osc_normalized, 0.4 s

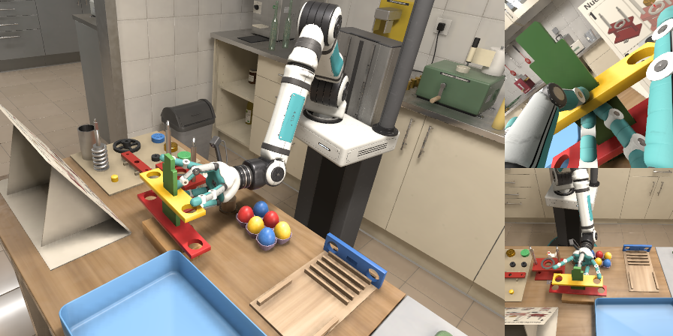R 731 232 152, 100 -4 4, 4 1 -100, 8, tips 0 -13 147, 100 -32 140, 7 9 147, -8 9 146, -89 -29 145. Base. Camera 1022 882 657, -52 -68 -52, -83 56 9

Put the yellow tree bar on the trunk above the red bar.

[0.000, 0.000, 0.000, 0.000, 0.000, 0.000, 0.85, 0.000, -0.094, 0.050, 0.000, 0.000, 0.000, 0.025, 0.064, 0.031, -0.020, 0.061, 0.022, 0.000, 0.000, 0.000, 0.000, 0.000, 0.000]
